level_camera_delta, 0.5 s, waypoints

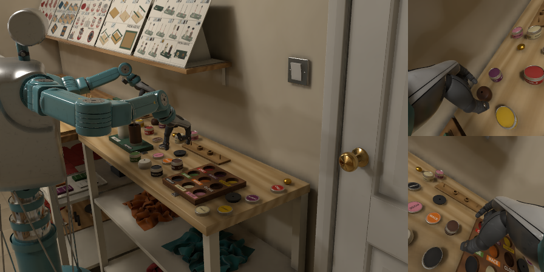R -115 537 1418, -12 98 18, 84 0 55, 48, tips 15 3 124, 15 90 126, 6 43 74. L -289 571 2013, 2 99 -15, -99 0 -14, 35, tips 14 -13 124, 15 -81 126, 6 -44 74. Base. Camera 656, -1 34 94, 100 4 0

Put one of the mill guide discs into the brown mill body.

R621525351498500499501t500500500i500500500m500500500 L500500500t500500500i500500500m500500500
